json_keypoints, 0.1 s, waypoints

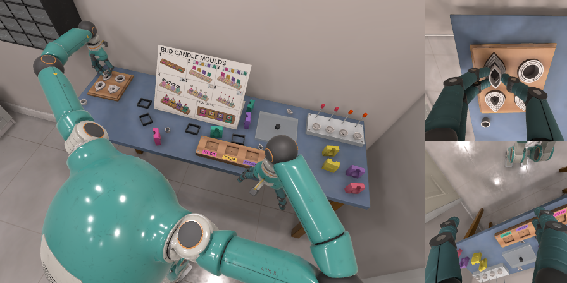R 332 -280 211, 0 0 -100, 0 100 0, 126, tips 0 -75 146, 12 74 147, -12 74 147. L 424 701 50, 1 -1 -100, 37 -93 1, 16, tips 0 16 146, 12 -17 146, -12 -16 147. Base. Camera -8 -343 929, 44 34 -83, 64 -76 3
{"right": {"points": [332.3, -279.7, 331.1, 332.5, -352.7, 211.1, 332.5, -206.6, 211.1], "thumb": [0.0, -74.9, 145.6], "index": [11.5, 73.6, 146.7], "middle": [-11.5, 73.6, 146.7]}, "left": {"points": [423.4, 701.5, 170.1, 431.1, 684.2, 50.2, 417.8, 717.2, 49.9], "thumb": [0.0, 16.1, 145.7], "index": [11.5, -17.3, 146.1], "middle": [-11.5, -15.6, 146.6]}, "base": [0.0, 0.0, 0.000]}

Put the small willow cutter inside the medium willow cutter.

{"right": {"points": [332.4, -278.8, 329.9, 332.5, -351.9, 209.9, 332.6, -205.8, 209.9]}, "left": {"points": [423.5, 701.5, 170.0, 428.4, 690.8, 50.1, 420.7, 710.6, 49.9], "thumb": [0.0, 7.3, 142.6], "index": [11.5, -12.9, 145.3], "middle": [-11.5, -7.8, 144.4]}, "base": [0.5, 0.2, 0.000]}
